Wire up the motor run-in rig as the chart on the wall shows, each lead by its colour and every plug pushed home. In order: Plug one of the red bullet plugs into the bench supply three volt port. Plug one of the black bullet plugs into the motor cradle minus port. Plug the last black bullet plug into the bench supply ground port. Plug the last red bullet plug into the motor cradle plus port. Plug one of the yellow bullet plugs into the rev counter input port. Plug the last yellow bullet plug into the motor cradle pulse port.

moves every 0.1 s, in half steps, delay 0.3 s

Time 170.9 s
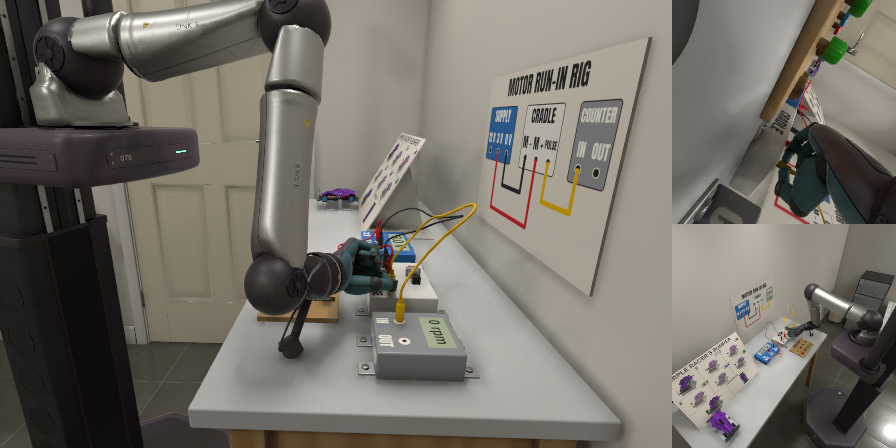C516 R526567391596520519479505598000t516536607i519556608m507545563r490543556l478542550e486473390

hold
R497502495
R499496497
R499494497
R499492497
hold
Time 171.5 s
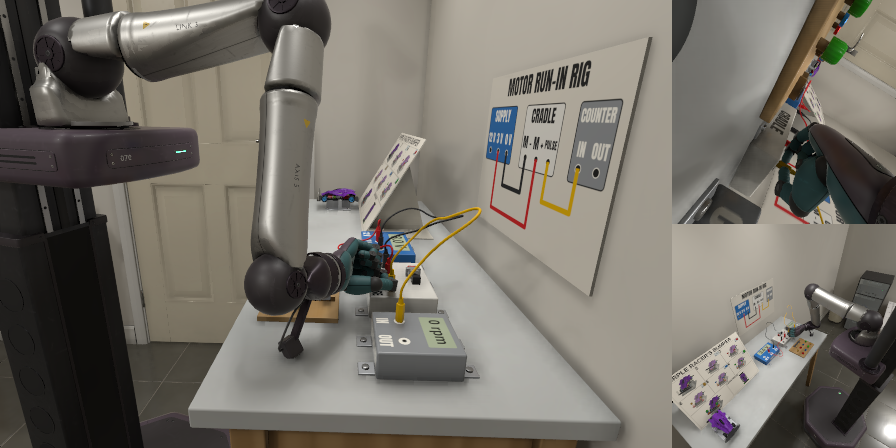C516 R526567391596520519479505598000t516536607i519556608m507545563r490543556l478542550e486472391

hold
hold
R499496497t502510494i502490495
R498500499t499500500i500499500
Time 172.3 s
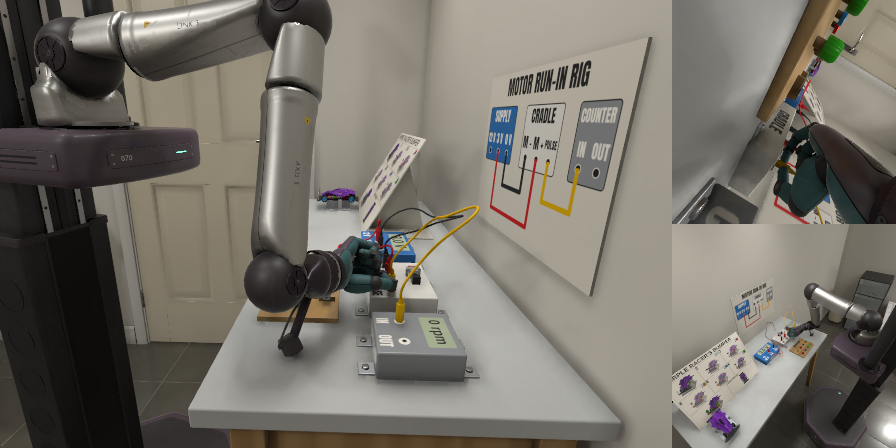C516 R526567391596520519479506598000t516535607i519556609m507545563r490543556l478542550e486472391

R478492497t501497499i499506500m499500507r500498506l501499504
R456480492i500501500m499500506r500499504l501499506e492480479
R435456487m500500505l501499505e480444453
R421428484m500500504r500500502l501499504e470416446
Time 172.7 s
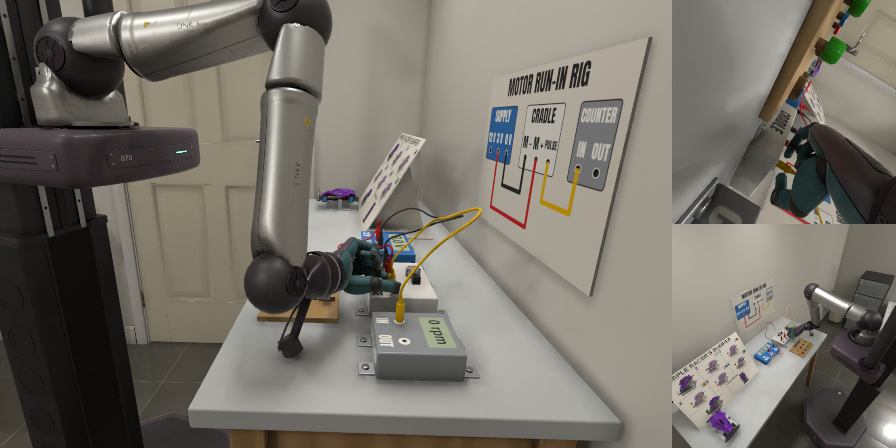C516 R525567391596521519479506598013t517527607i517567608m507544568r490540559l478540553e486472391

R420402488r500500502l500500502e458392448
R423386496r500500502e449380462
R432378501r500500502l500500501
R438382503r500500502
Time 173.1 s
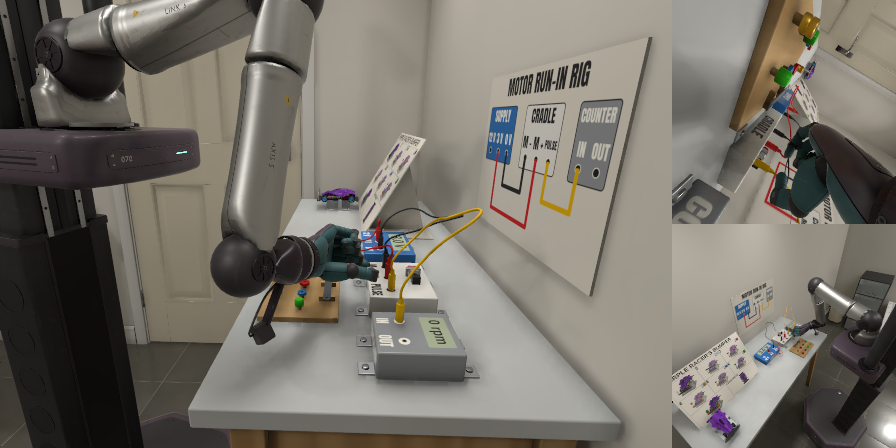C516 R513557389596521519480506598013t517527606i518566608m506544574r490540563l479539559e481460383

R451400503r500500502e449404500
R462426500e449422487
R477456499e463452484
hold
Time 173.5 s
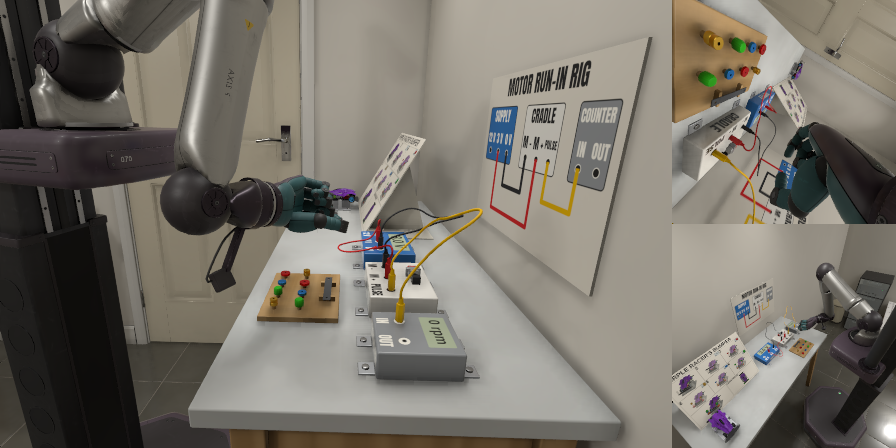C516 R503538389596521519480506598013t517528606i518566608m506544574r490540565l478539560e473440382

R496492501
hold
hold
hold
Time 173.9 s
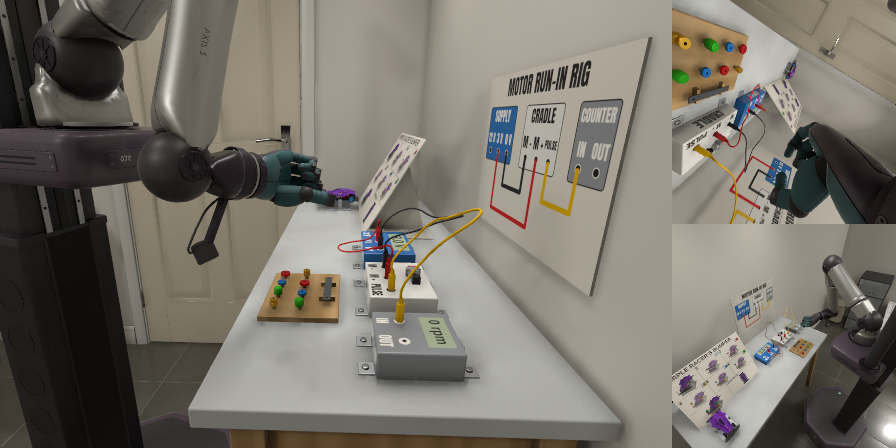C516 R500533389596520519479506598013t517528606i518566608m506544574r490540566l478539560e468434380

hold
hold
hold
hold
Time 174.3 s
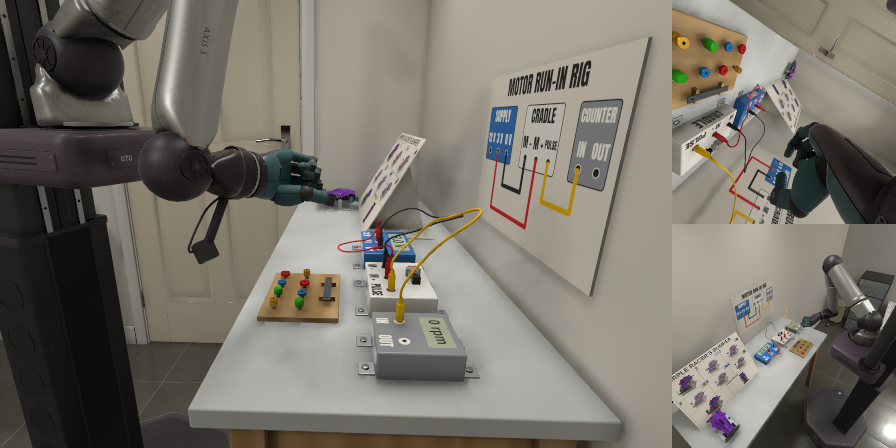C516 R500532389596520519479506598013t517528606i518566608m506544574r490540566l478539560e468434380

hold
hold
hold
hold
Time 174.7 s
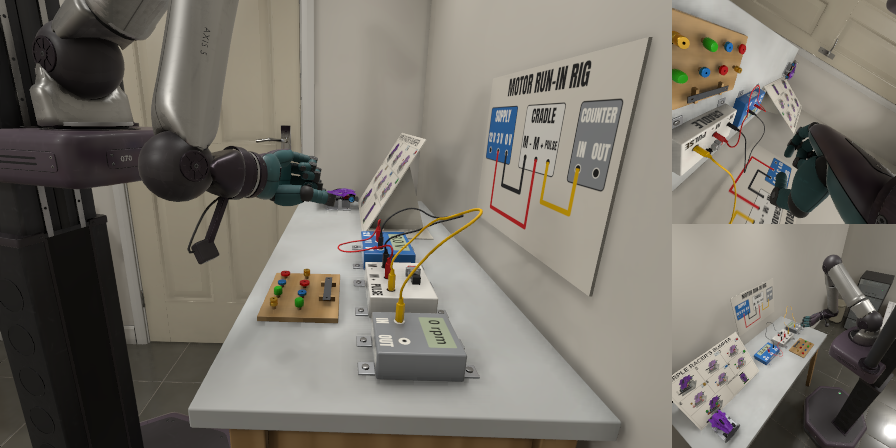C516 R500532389596520519479506598013t517528606i518566608m506544574r490540566l478539560e468434380

done
